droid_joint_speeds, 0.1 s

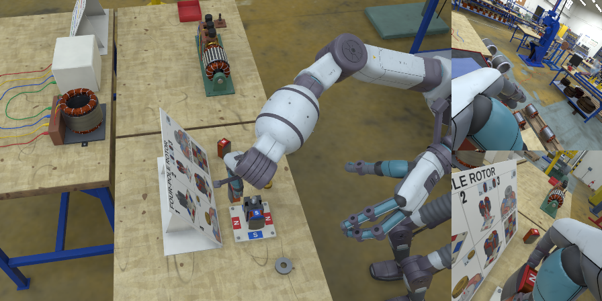R joints 143 1 -117 62 96 -106 134, 862 24 223, 0 0 -100, 13 -99 0, 22, tips 22 29 153, 23 87 154, 9 56 78. L joints 33 132 28 124 -104 67 -26, 669 324 576, 81 -27 -52, -30 -95 3, 119, tips 21 14 152, 30 -130 154, 6 -130 154. Torso joints 384. Base. Camera 963 770 1267, -6 -65 -76, -100 10 0

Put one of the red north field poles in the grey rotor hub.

[-0.08, 0.04, 0.02, 0.12, 0.02, 0.00, 0.23, 0.95, 0.000, 0.000, 0.000, 0.000, 0.000, 0.000, 0.000, 0.000, 0.000, -0.01, 0.01, 0.00, 0.00, 0.00, 0.00, 0.01, 0.00, 0.000, 0.000, 0.000, 0.000, 0.000, 0.000, 0.000, 0.000, 0.000, 0.002, 0.000, 0.000, 0.00]
